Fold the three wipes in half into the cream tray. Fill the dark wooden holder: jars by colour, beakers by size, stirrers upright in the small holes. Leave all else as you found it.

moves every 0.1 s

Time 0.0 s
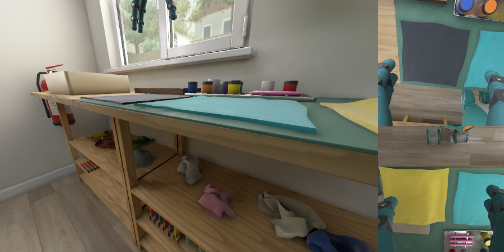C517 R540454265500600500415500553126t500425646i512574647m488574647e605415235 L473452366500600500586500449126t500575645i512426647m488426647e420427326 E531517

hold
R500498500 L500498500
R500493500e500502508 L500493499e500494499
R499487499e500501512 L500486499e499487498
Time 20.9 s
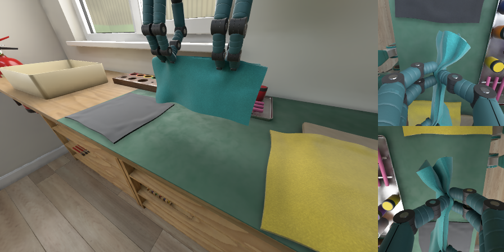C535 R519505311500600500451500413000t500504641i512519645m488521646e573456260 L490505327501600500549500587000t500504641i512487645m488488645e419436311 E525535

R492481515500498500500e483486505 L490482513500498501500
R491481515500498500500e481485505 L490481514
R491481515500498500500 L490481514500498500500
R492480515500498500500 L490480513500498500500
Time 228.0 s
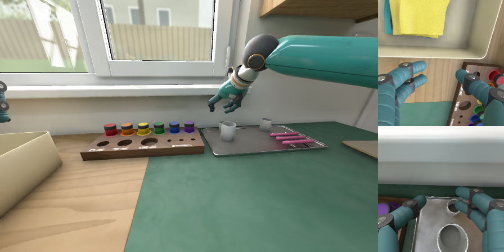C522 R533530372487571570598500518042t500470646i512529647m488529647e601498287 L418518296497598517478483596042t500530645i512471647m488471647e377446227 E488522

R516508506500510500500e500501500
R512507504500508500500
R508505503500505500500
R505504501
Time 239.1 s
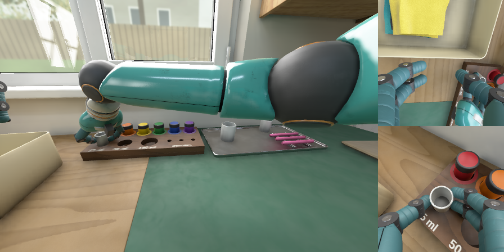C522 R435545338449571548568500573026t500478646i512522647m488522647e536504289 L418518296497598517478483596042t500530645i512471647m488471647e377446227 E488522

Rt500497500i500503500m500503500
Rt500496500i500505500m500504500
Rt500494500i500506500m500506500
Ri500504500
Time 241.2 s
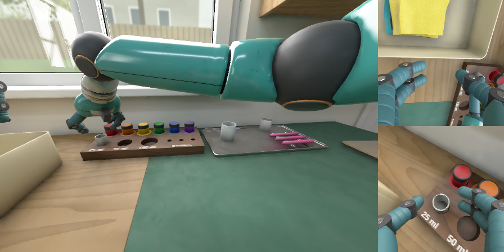C522 R436534338449571548568500573050t500466646i512533647m488533646e538499292 L418518296497598517478483596042t500530645i512471647m488471647e377446227 E488522

R515490502
R521493502500501500500
R526494503
R530495504500501500500
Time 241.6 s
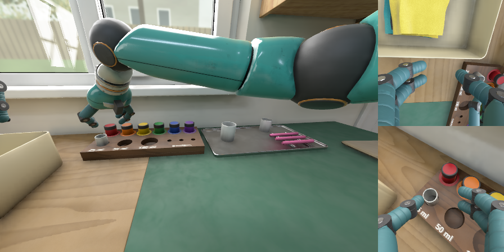C522 R444531339449571549569500573050t500466646i512533647m488533646e546499295 L418518296497598517478483596042t500530645i512471647m488471647e377446227 E488522

R534496506e532500505
R537498507500501500500e534500504
R539498509500501500500e535501503
R541501510499502500500e536501501
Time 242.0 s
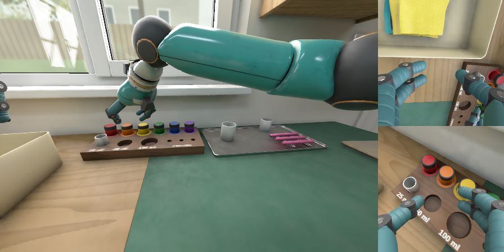C522 R460529342450571549570500572050t500466646i512533647m488533646e561500296 L418518296497598517478483596042t500530645i512471647m488471647e377446227 E488522

R543500512
R544499513500501500500
R545501513500502500500
R544500513500502500500
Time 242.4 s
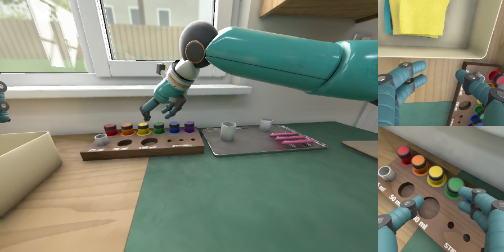C522 R480529347451571551572500570050t500466646i512533647m488533646e578500295 L418518296497598517478483596042t500530645i512471647m488471647e377446227 E488522

R544500514e536494493
R544500514500502500500e536491492
R545500513
R545501513500502500500
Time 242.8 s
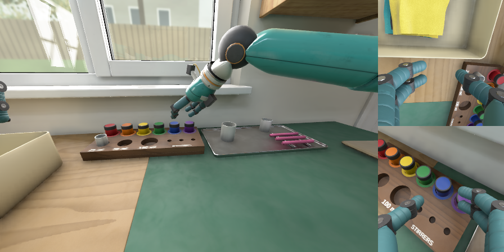C522 R499529353452571552573500568050t500466646i512533647m488533646e594498291 L418518296497598517478483596042t500530645i512471647m488471647e377446227 E488522

R545500513
R545500513500502500500
R545500513
R545501513499502500500e526488487
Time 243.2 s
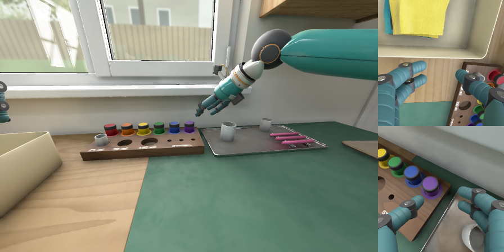C522 R519529359453571553575500566050t500466646i512533647m488533646e607495285 L418518296497598517478483596042t500530645i512471647m488471647e377446227 E488522

R545500514
R545500514500502500500
R544500513
R545501513500502500500
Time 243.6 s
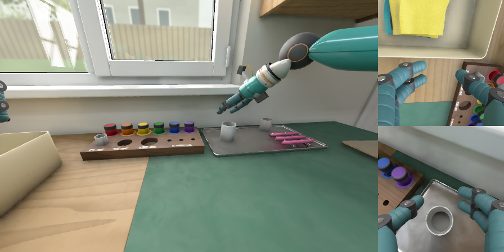C522 R539529364454571554576500565050t500466646i512533647m488533646e617490279 L418518296497598517478483596042t500530645i512471647m488471647e377446227 E488522

R545500513500502500500
R544501513500502500500
R542501512
R539501511500501499500
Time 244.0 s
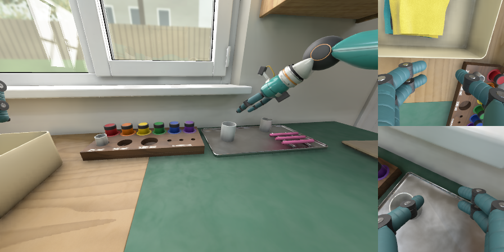C522 R558529370455571555578501563050t500466646i512533647m488533646e622488274 L418518296497598517478483596042t500530645i512471647m488471647e376446227 E488522

R536502510500502499500
R532503509
R529503508500501500500e504498496
R528504507e503498497
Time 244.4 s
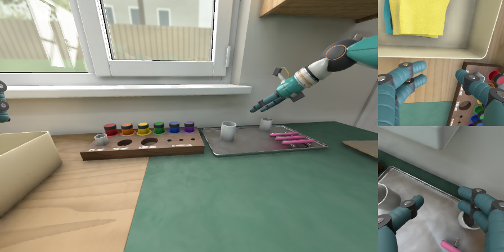C522 R573530374457571555579500561050t500466646i512533647m488533646e625487272 L418518296497598517478483596042t500530645i512471647m488471647e376446227 E488522

R527504507500501500500
R525503507
R520503506
R516503504
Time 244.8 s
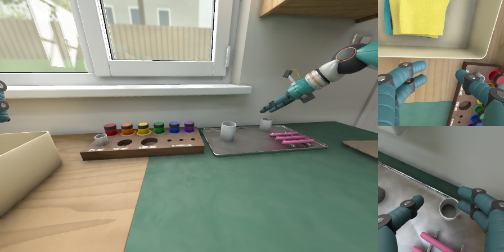C522 R583531377457571556579501561050t500466646i512533647m488533646e625488271 L418518296497598517478483596042t500530645i512471647m488471647e376446227 E488522

R512502503
R508501502
R503500501500501500500
hold
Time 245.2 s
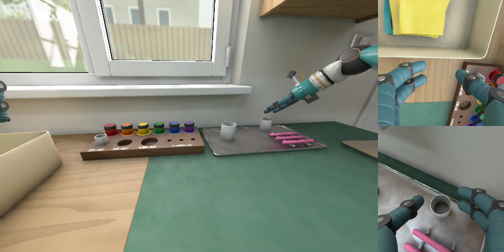C522 R587532378457571556580501561050t500466646i512533647m488533646e625489271 L418518296497598517478483596042t500530645i512471647m488471647e376446227 E488522

hold
hold
R500501500
R500504500
R499507500
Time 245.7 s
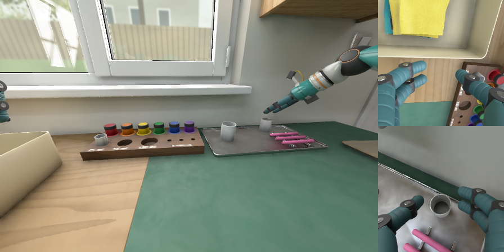C522 R587533378457571556580500560050t500466646i512533647m488533646e625489271 L418518296497598517478483596042t500530645i512471647m488471647e376446227 E488522

R498510500
R498512500
R499513500
R500512501
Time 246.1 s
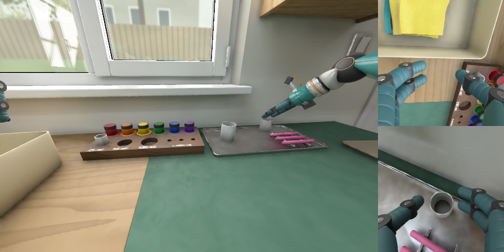C522 R586538378457571556580500560050t500466646i512533647m488533646e624491272 L418518296497598517478483596042t500530645i512471647m488471647e376446227 E488522

R500512500
R499512500
R500511500
R500510500
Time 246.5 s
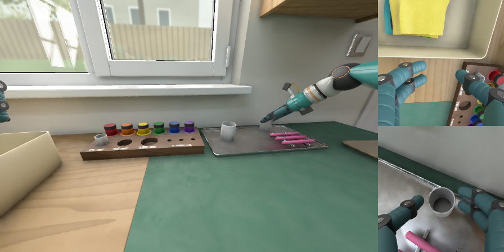C522 R586543378457571556580500560050t500466646i512533647m488533646e623494272 L418518296497598517478483596042t500530645i512471647m488471647e376446227 E488522

R500509500
R500506500
R500503500
hold
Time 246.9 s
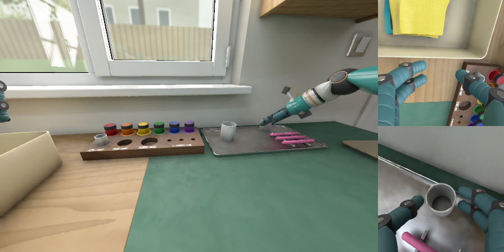C522 R586545378457571556580501560050t500466646i512533647m488533646e622496272 L418518296497598517478483596042t500530645i512471647m488471647e376446227 E488522

R500501500
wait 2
Rt500505500i500496500m500496500
Ri500495500m500495500
Rt500506500i500495500
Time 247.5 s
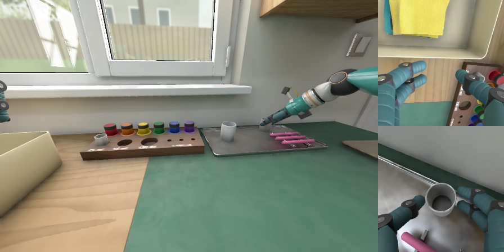C522 R586546378457571556580500560044t500469646i512530647m488530646e622496272 L418518296497598517478483596042t500530645i512471647m488471647e376446227 E488522

Rt500506500i500495500m500495500
Rt500506500i500495500m500495500
Rt500506500i500495500m500495500
Rt500503499i500498499m500499500
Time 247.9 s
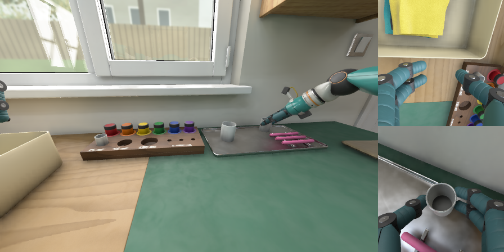C522 R586546378457571556580500560036t500473646i512527647m488527647e622496272 L418518296497598517478483596042t500530645i512471647m488471647e376446227 E488522

Rt500506498i500496499m500497499
Rm500496499
Rt500507498i500494499m500495499
hold
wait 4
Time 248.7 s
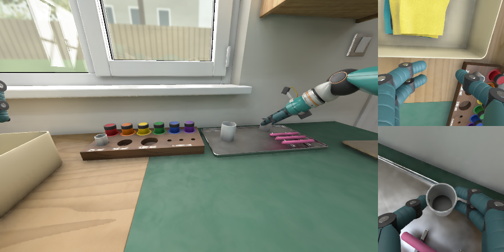C522 R586546378457571556580500560036t500474646i512527647m488527647e622496272 L418518296497598517478483596042t500530645i512471647m488471647e376446227 E488522

hold
R500498500
R500495500
R500491500
R500487500
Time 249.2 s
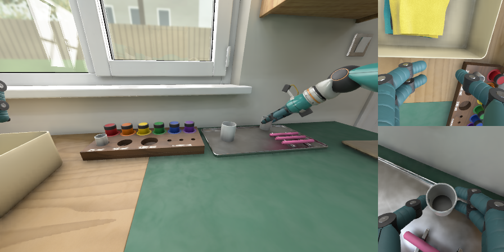C522 R586543378457571556580500560036t500474646i512527647m488527647e622495272 L418518296497598517478483596042t500530645i512471647m488471647e376446227 E488522

R500483500
R500480500
R500478500
R499478500e503486500
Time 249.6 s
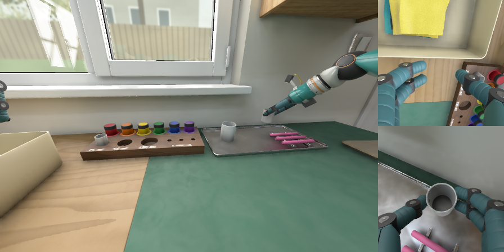C522 R586534378457571556580500560036t500474646i512527647m488527647e624491271 L418518296497598517478483596042t500530645i512471647m488471647e376446227 E488522

R495480498
R490483496500499500500
R484489493
R478490491500499500500
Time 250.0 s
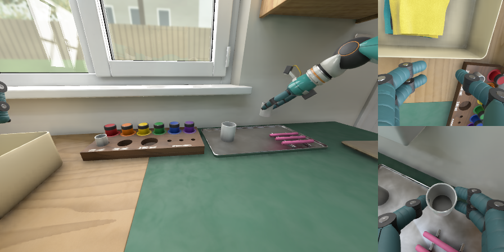C522 R581528375457571556579500561036t500474646i512527647m488527647e625486271 L418518296497598517478483596042t500530645i512471647m488471647e377446227 E488522

R472493488
R467496486500498500500
R465497485
R464498485500498501500
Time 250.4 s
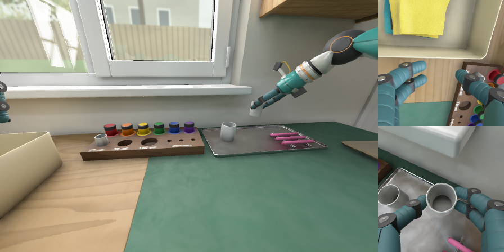C522 R567526369456571555578500562036t500474646i512527647m488527647e626485271 L418518296497598517478483596042t500530645i512471647m488471647e377446227 E488522

R464498485500498501500
R464498485e496498505
R465498485500498500500
R464497485
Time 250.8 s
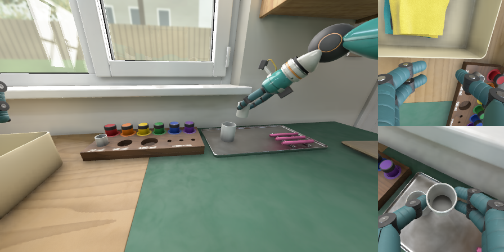C522 R553525364455571554577500564036t500474646i512527647m488527647e624485273 L418518296497598517478482596042t500530645i512471647m488471647e377446227 E488522

R464499485500498500500
R464498486
R463499486499499501500
R462501487499498500500
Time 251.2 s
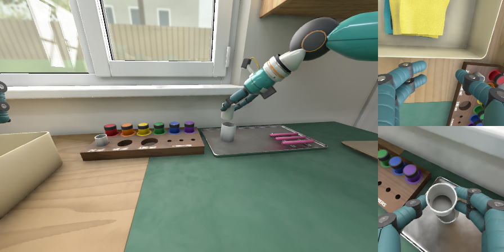C522 R537525357453571553576500565036t500474646i512527647m488527647e620488277 L418518296497598517478483596042t500530645i512471647m488471647e377446227 E488522

R461502488
R460503489500499500500e479509516
R459504490e477509516
R458505490500499500500
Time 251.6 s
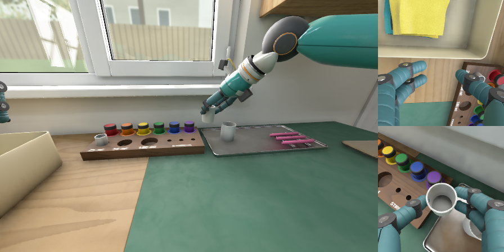C522 R517526352453571552574500567036t500474646i512527647m488527647e610492284 L418518296497598517478483596042t500530645i512471647m488471647e377446227 E488522

R458504490
R458505491500499500500
R458505491
R459504490500499500500e468508512
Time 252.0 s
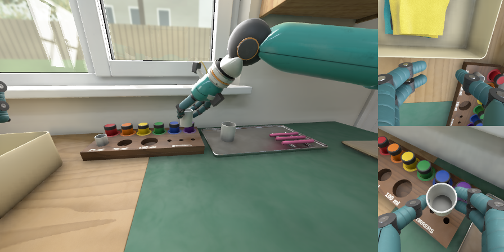C522 R498528348452571552574500568036t500474646i512527647m488527647e596497290 L418518296497598517478483596042t500530645i512471647m488471647e377446227 E488522

R459505490e468506511
R458505491501499500500e466507509
R458505490e464507508
R459504490500499501500e464506506
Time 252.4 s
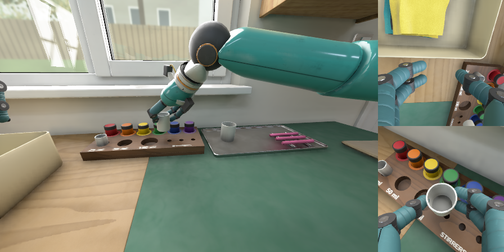C522 R480531344452571552573500569036t500474646i512527647m488527647e581500294 L418518296497598517478483596042t500530645i512471647m488471647e377446227 E488522

R459505490e463505504
R459505491500499500500e463504503
R462505492e465503502
R467506493e469503500
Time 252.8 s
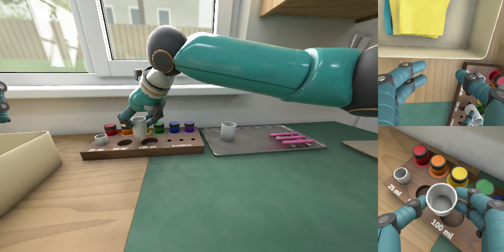C522 R463533340451571551572500569035t500474646i512527647m488527647e565502296 L418518296497598517478483596042t500530645i512471647m488471647e377446227 E488522

R473505496
R478506498
R483507499
R487507500
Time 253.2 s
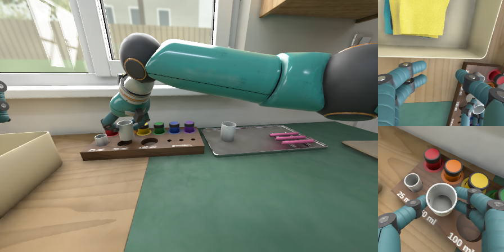C522 R454536339451571551572500569035t500474646i512527647m488527647e555503295 L418518296497598517478483596042t500530645i512471647m488471647e377446227 E488522

R491506501
R493504501
R496503501
R497502501
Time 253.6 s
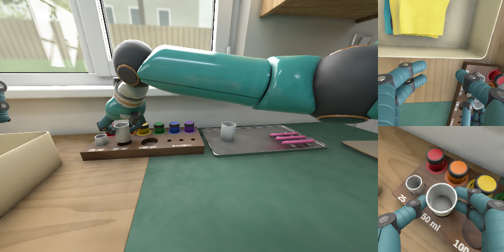C522 R451538340451571551572500569035t500474646i512527647m488527647e552504294 L418518296497598517478483596042t500530645i512471647m488471647e377446227 E488522

hold
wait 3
R501501500
R501502499
R500503499
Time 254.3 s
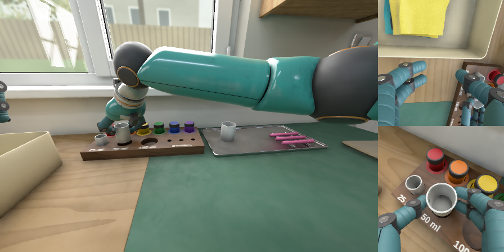C522 R451538340451571551572500569035t500474646i512527647m488527647e552504294 L418518296497598517478483596042t500530645i512471647m488471647e377446227 E488522

R500504499
R500504500
R500504500
R500504500
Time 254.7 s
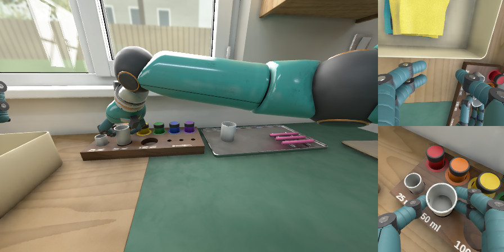C522 R451540340451571551572500569035t500474646i512527647m488527647e552505293 L418518296497598517478483596042t500530645i512471647m488471647e377446227 E488522

R500504500
R500504500
R500505500
R500505500
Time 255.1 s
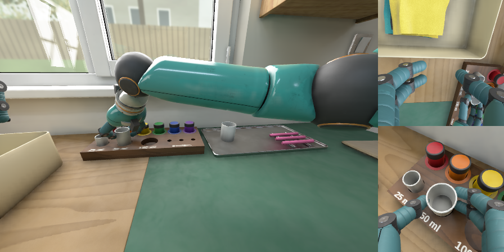C522 R451542340451571551572500569035t500474646i512527647m488527647e552506293 L418518296497598517478483596042t500530645i512471647m488471647e377446227 E488522

R500504500
R500504500
R501504500e501498501
R501503500
